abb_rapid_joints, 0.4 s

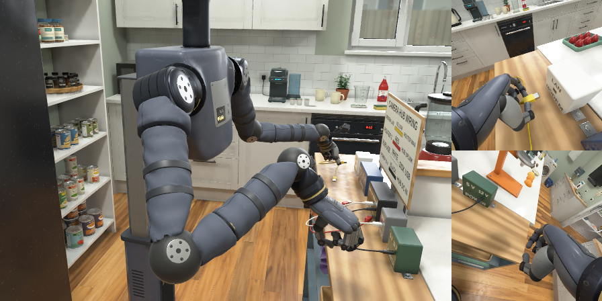R joints 21 38 -40 130 16 -92 51, 450 -164 138, 0 0 -100, 100 0 0, 4, tips 18 33 106, 18 61 108, 6 43 74, -10 40 66, -22 39 59. L joints -2 43 25 68 9 -53 86, 418 751 31, 45 6 -89, 15 -99 0, 3, tips 19 -34 105, 19 -59 107, 7 -45 62, -10 -43 55, -22 -42 51. Torso joints 874. Base. Camera 452 -962 607, -30 91 -30, 95 32 1
T_ROB_R: MoveAbsJ [21.2,37.8,-39.5,129.6,16.2,-92.1,51.3], vmax, fine, tool0;
T_ROB_R: g_MoveTo 3.9;
T_ROB_R: Set_thumb [17.6,33.2,106.1];
T_ROB_R: Set_index [18.3,60.9,107.5];
T_ROB_R: Set_middle [6.2,43.3,74.1];
T_ROB_R: Set_ring [-9.7,40.5,65.6];
T_ROB_R: Set_little [-21.6,39.4,59.5];
T_ROB_L: MoveAbsJ [-2.0,42.6,24.9,67.8,9.0,-52.6,85.6], vmax, fine, tool0;
T_ROB_L: g_MoveTo 3.0;
T_ROB_L: Set_thumb [18.8,-34.0,105.4];
T_ROB_L: Set_index [19.3,-59.2,107.4];
T_ROB_L: Set_middle [6.7,-44.8,62.0];
T_ROB_L: Set_ring [-10.3,-43.4,55.4];
T_ROB_L: Set_little [-22.0,-42.1,50.8];
Set_torso [874.4];
Set_base [0.0,0.0,0.0];

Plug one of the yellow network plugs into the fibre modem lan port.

T_ROB_R: MoveAbsJ [21.2,37.7,-39.5,129.5,16.2,-92.0,51.2], vmax, fine, tool0;
T_ROB_R: g_MoveTo 3.8;
T_ROB_R: Set_thumb [18.1,32.9,106.1];
T_ROB_R: Set_index [17.8,61.3,108.1];
T_ROB_R: Set_middle [6.2,43.3,74.0];
T_ROB_R: Set_ring [-9.7,40.5,65.7];
T_ROB_R: Set_little [-21.4,39.2,59.0];
T_ROB_L: MoveAbsJ [0.1,42.8,23.2,66.5,7.4,-52.9,85.6], vmax, fine, tool0;
T_ROB_L: g_MoveTo 0.0;
T_ROB_L: Set_thumb [19.8,-45.0,100.4];
T_ROB_L: Set_index [20.3,-46.2,101.4];
T_ROB_L: Set_middle [6.7,-44.9,61.9];
T_ROB_L: Set_ring [-10.6,-43.0,55.6];
T_ROB_L: Set_little [-21.6,-42.1,50.9];
Set_base [0.2,0.0,0.0];
